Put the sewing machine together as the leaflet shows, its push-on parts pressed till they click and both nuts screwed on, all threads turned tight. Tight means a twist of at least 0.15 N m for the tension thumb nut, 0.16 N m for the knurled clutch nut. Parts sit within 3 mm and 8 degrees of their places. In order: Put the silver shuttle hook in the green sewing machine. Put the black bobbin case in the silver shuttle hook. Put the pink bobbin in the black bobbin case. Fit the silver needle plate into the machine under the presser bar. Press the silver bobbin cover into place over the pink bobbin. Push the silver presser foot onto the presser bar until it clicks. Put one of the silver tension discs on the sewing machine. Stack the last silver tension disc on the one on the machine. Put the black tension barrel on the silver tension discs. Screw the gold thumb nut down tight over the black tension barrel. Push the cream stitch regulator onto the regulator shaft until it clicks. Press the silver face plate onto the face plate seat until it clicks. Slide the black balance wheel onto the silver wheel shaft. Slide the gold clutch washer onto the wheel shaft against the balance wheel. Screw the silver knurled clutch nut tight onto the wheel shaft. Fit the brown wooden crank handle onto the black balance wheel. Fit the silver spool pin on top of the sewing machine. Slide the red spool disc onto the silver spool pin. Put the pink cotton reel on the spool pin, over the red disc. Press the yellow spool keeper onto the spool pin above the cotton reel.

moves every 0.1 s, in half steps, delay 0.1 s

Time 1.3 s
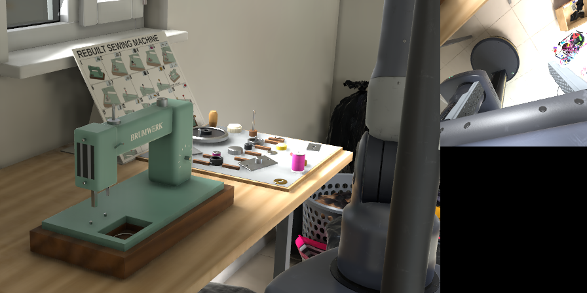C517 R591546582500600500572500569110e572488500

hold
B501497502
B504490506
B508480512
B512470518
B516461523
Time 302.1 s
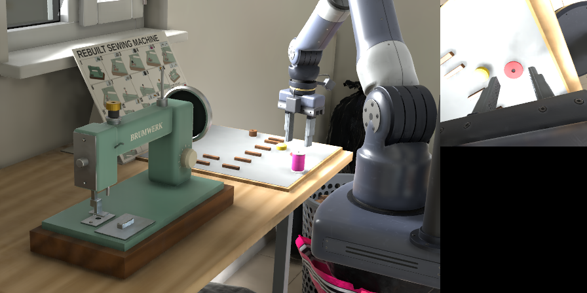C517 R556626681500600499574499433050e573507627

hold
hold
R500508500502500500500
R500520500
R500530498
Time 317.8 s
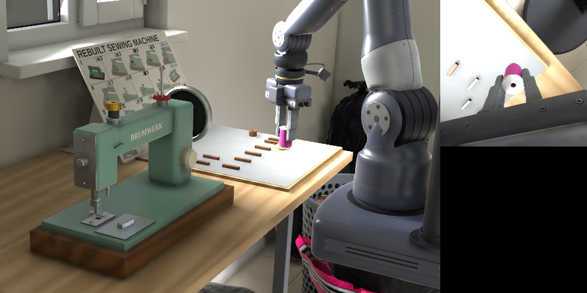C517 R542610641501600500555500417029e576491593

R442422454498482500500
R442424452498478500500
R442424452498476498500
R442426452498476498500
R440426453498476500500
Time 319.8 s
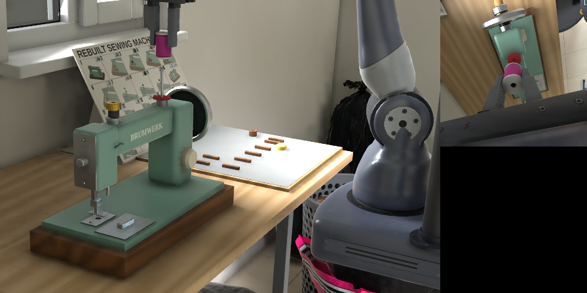C517 R477553585501600500589499454029e560492577

hold
R502500500500498500500
hold
hold
hold
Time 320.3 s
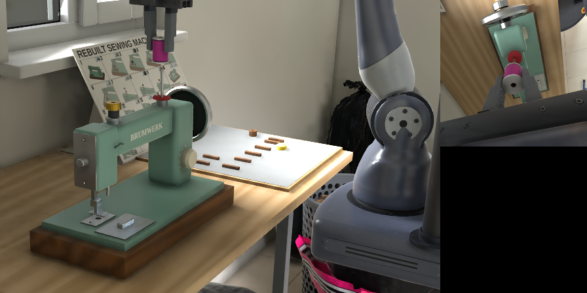C517 R476554584500600500589500454029e560493577

hold
R504498502
R506498504
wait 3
R502500500
R502504500
R502506500
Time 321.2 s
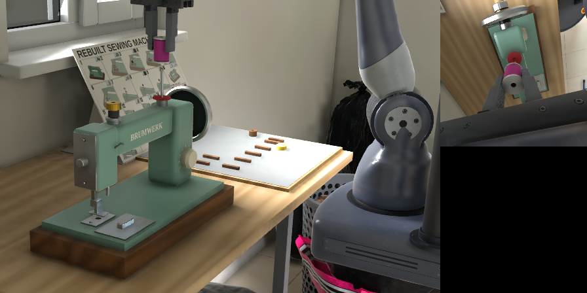C517 R477554585501600500589500454029e560493577

R502508500
R502508500
R502508500
R502508500
R502508502
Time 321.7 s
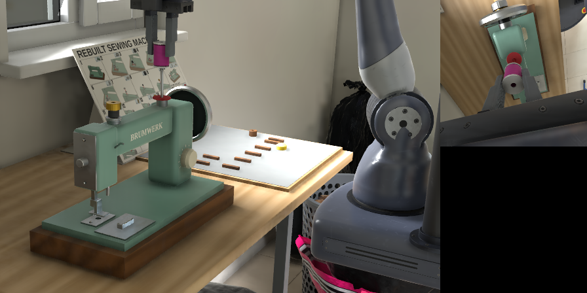C517 R476556584500600500589500454029e560493577

R502508502
R502508502
R502504500
hold
hold
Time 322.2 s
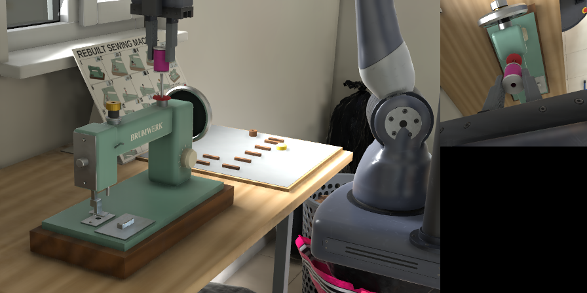C517 R477559585501600500589499454029e560493577

R502500502
hold
R502504502
R502512500
R504520500
R504526500
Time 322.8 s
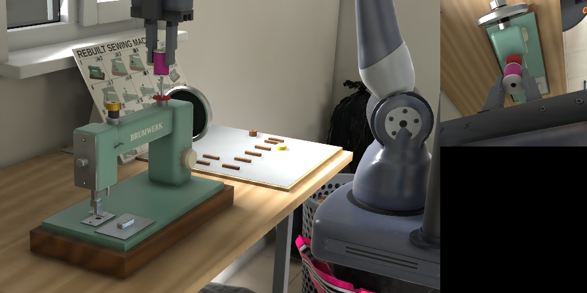C517 R477560584501600500589499454029e560493577

R504530502
R502532502
R502528502
R502522500
R502514500500500502500
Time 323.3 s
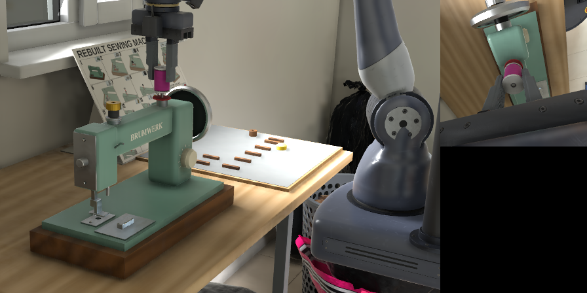C517 R477569584501600500589499454029e559493577

R502510500
hold
R502502502
R502500502
hold
hold
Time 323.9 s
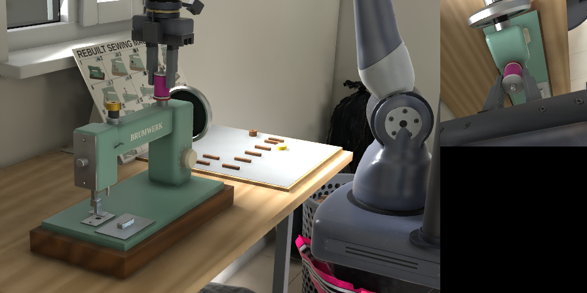C517 R477571584500600500589500454029e559493577

R502498500498500500511
hold
hold
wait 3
R502492502
R502482502
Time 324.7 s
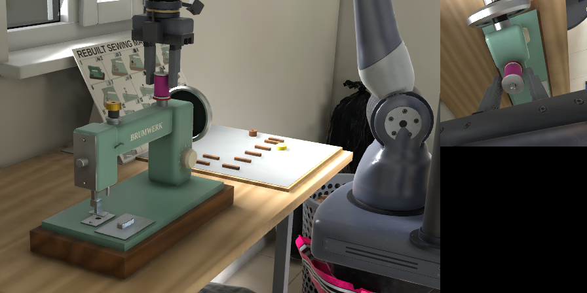C517 R477571584500600499589500454040e559493577

R502468502
R504458504
R511462513502500500500
R518470525
R531484542
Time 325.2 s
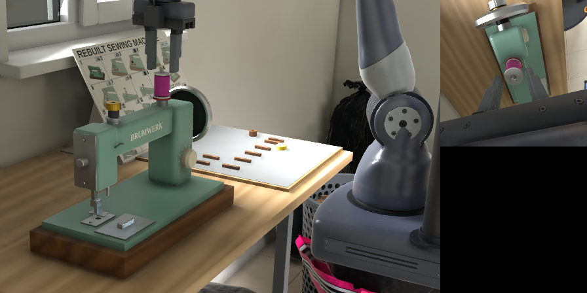C517 R478563586500600500589500454040e561492577

R541500559
R552510572
R557514580
R561518583
R561522585500502500500
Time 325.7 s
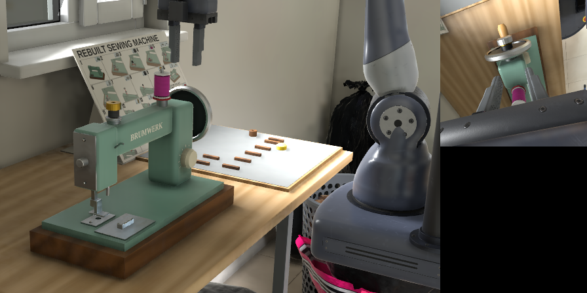C517 R489563602500600500589500454040e569490580

R563522587
R561522587502504500500
R559524588502506500500
R561526589502508500500
R561530587502508500500
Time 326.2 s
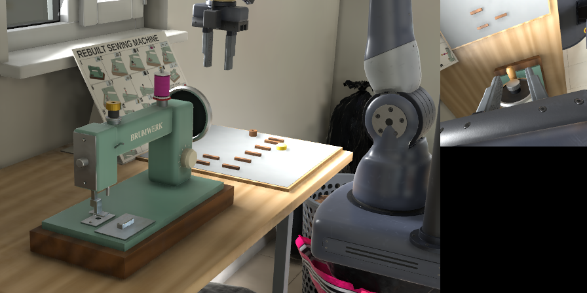C517 R505569626499600499587500451040e574489583

R559530586502510500503
R557532586500510500500
R557536586500510500500
R555540586502510500500
R553546582502510500500
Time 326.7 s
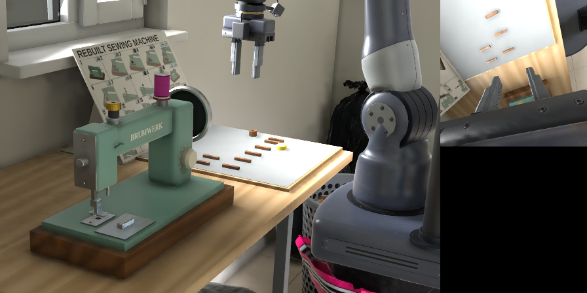C517 R521578649499600499583501444043e574491591

R549554580502510498500
R544560577502510498500
R542564575500508498500
R542566575500508500500
R542568573502506500500
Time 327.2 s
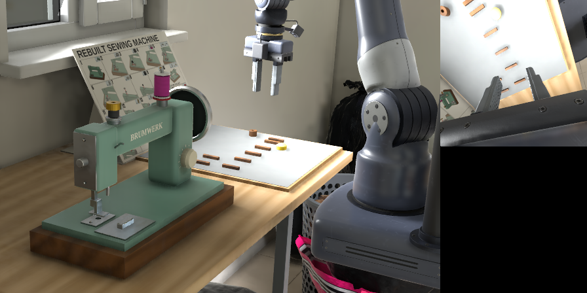C517 R533593671499600499577500437043e571496607

R542570569502506498500
R539572561
R537576555500504500500
R527574540
R518568525
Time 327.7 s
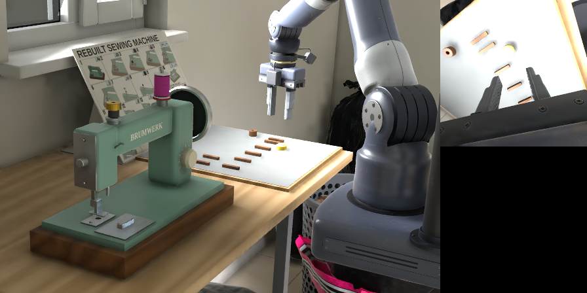C517 R544613689500600499574499433043e570507626

R509548513
R504530506
R502512500502500500500
hold
hold
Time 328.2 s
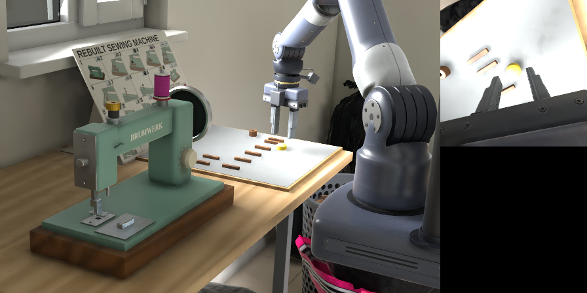C517 R547625693500600499574499433043e569513633

hold
hold
hold
R498498498
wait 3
R500510498
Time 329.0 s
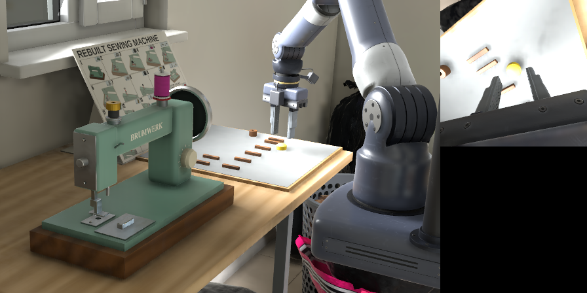C517 R546625693500600499574500433043e569513633

R500522496
R500532496
R500534498
R500528498
R502516500
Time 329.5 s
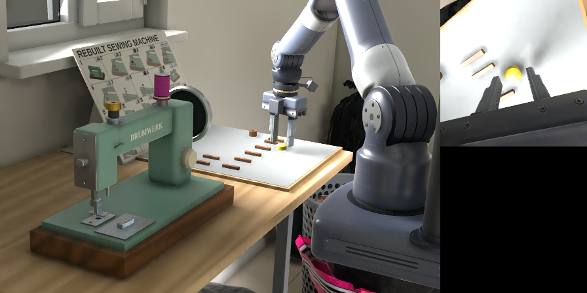C517 R546631693500600499574500433043e568515635

hold
hold
R500498498502500500460
R500498498500500500460
R500498498500500500460
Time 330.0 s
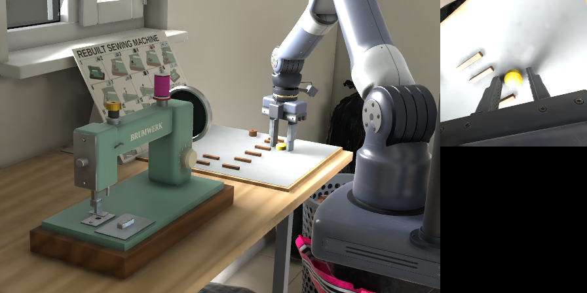C517 R546634693500600500574500433043e567516636

hold
hold
R500500498500500500464
hold
hold
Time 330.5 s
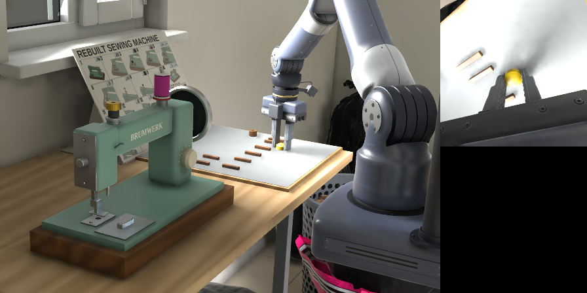C517 R546633693500600500574500433027e567516636

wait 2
R500492498
R500484496
R493470487
R486458473500498500500
R476446456500496500500
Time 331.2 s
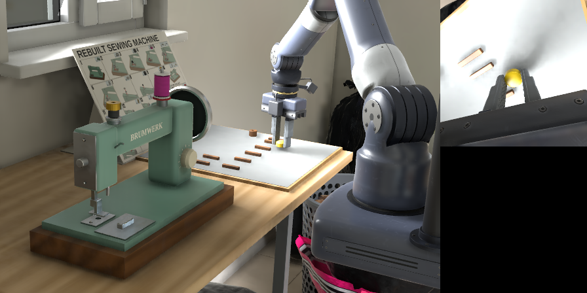C517 R545630692500600500574500433026e567514634

R467442442498494500500
R461436433498492500500
R458436429498490500500
R456434425498488500500
R456434425498488500500
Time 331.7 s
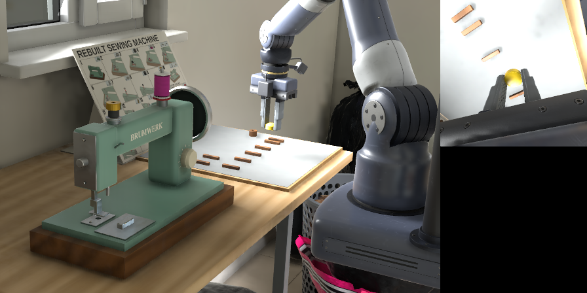C517 R536614676500600499578500437026e567503618

R456436425498488500500
R456436425498488500500
R456436427498490500500
R456436427498492500500
R454436425498492500500
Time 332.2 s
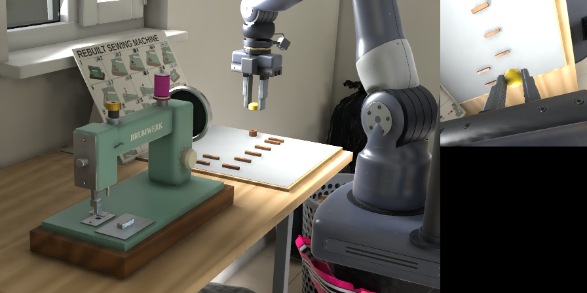C517 R524597656501600499584499446026e569494600

R454438425500492500500
R454438427500494502500
R452436428500494502500
R452438428
R454440425500498500500
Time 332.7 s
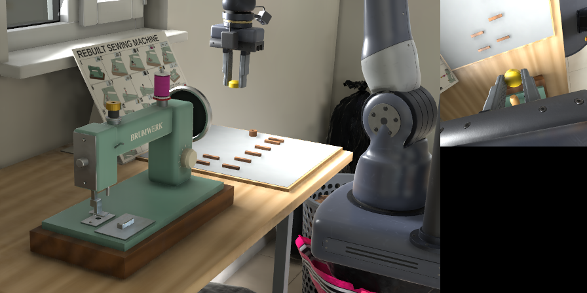C517 R512579635500600499588500452026e573490587

R452440426500498500500
R450442426
R448444424498498500500
R448446424
R448452422
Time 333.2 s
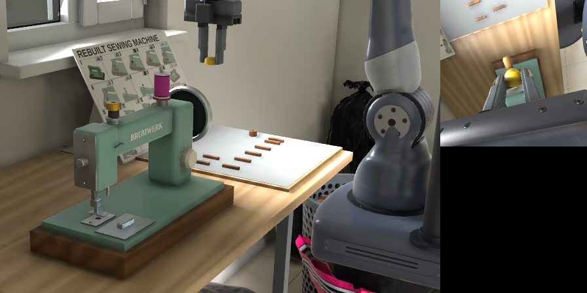C517 R498563614501600500589499454026e574489581

R446458422
R443472420
R444486422
R451506434
R462522449
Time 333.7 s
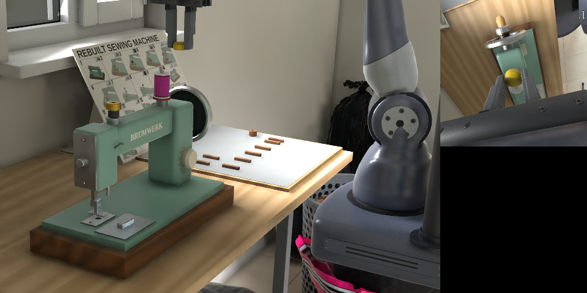C517 R483554592501600500589499454026e566491578

R475524466
R489520483
R498510496500500502500
hold
hold
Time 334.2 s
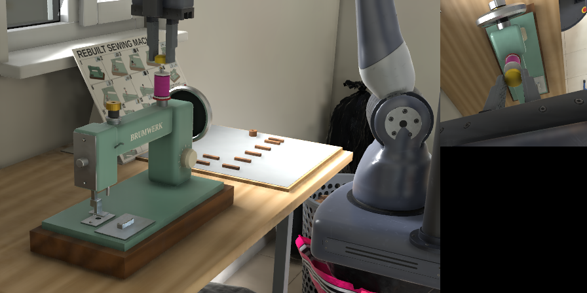C517 R477559584501600500589499454026e560493576

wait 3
R502500502
R504500504
hold
R502498502
hold
